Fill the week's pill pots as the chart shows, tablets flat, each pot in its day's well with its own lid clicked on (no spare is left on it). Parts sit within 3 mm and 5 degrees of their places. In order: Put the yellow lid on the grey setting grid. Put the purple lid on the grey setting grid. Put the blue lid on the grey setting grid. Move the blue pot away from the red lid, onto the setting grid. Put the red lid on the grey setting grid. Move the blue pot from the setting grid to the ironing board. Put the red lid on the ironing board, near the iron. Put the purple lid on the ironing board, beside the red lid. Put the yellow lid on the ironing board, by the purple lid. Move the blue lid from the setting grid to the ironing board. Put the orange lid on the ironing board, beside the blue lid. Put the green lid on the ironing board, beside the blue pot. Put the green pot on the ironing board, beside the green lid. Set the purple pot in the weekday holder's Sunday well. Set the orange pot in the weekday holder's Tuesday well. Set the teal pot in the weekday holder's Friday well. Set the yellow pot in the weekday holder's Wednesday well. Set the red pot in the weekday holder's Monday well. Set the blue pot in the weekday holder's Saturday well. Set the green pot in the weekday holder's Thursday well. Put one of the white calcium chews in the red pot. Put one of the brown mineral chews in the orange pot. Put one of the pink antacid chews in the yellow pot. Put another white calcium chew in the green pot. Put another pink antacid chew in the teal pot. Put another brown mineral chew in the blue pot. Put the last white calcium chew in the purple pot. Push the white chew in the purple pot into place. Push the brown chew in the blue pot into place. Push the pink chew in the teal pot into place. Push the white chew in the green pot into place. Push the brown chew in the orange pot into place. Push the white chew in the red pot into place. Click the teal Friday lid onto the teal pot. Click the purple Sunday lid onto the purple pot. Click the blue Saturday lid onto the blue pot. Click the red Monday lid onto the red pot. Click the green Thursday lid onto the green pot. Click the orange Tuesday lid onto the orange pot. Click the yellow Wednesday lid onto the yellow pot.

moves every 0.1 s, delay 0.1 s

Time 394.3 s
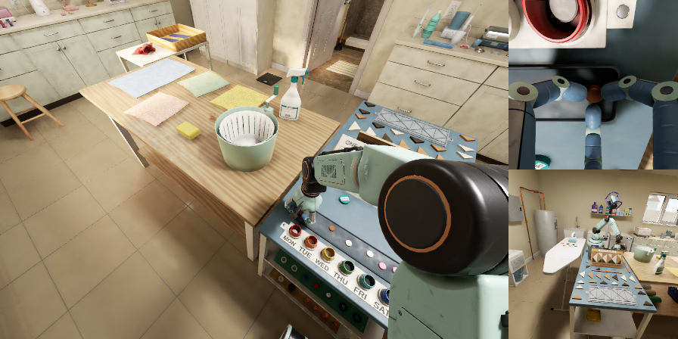C550 R546665333500600500464500593016t500485633i515509633m486508633e551543270

Rt500502497i496497496m503498497
Rt500501498
Rt500504499i495497498m504498498
R500498500t500504499i495497498m505498498
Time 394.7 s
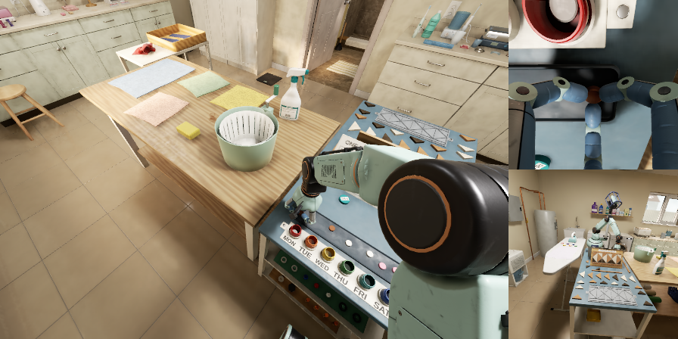C550 R546665333500600500464500593014t500484632i514508632m487507631e551544270

R500491499t500505498i494496497m506497497
R500483496t500505497i493496496
R501478486t500506496i492495495m507496495
R503477474
